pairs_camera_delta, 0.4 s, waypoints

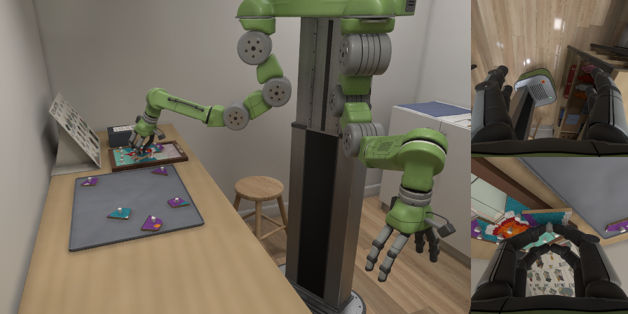R -401 -35 1504, -43 73 52, -44 33 -83, 8, tips 18 -12 146, 18 12 146, -18 8 145, -18 -7 145. L 362 226 791, 1 93 36, -91 16 -38, 126, tips 18 74 147, 18 -74 147, -18 -74 147, -18 74 147. Base. Camera 601, -1 -93 -37

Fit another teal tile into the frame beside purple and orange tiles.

R: position x=+33 y=-31 z=+87 rotation rx=+0.5 ry=+28.5 rz=+11.0 grip=-8 thumb thumb_x=+0 thumb_y=+4 thumb_z=-2 index index_x=+0 index_y=-5 index_z=-2 middle middle_x=+0 middle_y=-1 middle_z=+0 ring ring_x=+0 ring_y=-1 ring_z=+0 | L: position x=+0 y=+0 z=+0 rotation rx=+0.0 ry=+0.6 rz=+0.3 | base forward=+0 left=+0 turn_left=+0.0
